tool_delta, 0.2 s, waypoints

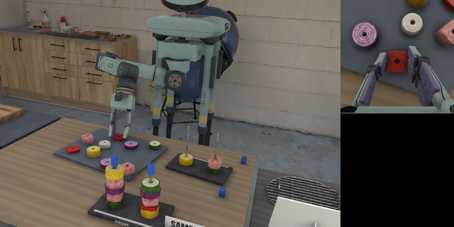R -174 490 1059, -8 87 -48, -99 0 16, 39. Base. Camera 526, 2 35 94, 100 -5 0

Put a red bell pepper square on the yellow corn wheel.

R513495482500500500497 B500500500
